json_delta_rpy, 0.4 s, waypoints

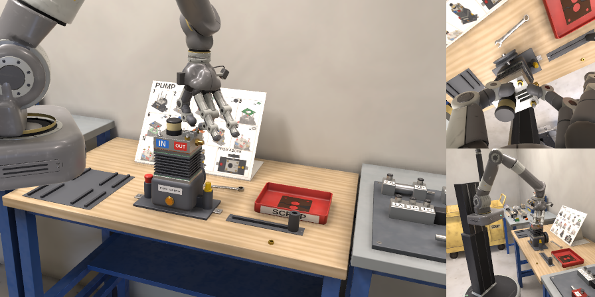R 500 205 1008, -1 0 -100, 24 -97 0, 21, tips 0 -23 158, 30 122 159, 0 21 161, -30 123 159. Base. Camera 46 -879 1354, 42 85 -33, 90 -43 4

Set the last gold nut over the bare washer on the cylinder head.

{"arm": {"position": {"x": 12.9, "y": -38.9, "z": 19.5}, "rotation": {"roll": 0.0, "pitch": -0.2, "yaw": -3.7}, "thumb": {"thumb_x": 0.0, "thumb_y": 0.2, "thumb_z": 0.1}, "index": {"index_x": 0.0, "index_y": 1.4, "index_z": -1.4}, "middle": {"middle_x": 0.0, "middle_y": 0.1, "middle_z": -0.1}, "ring": {"ring_x": 0.0, "ring_y": 2.0, "ring_z": -2.0}}}
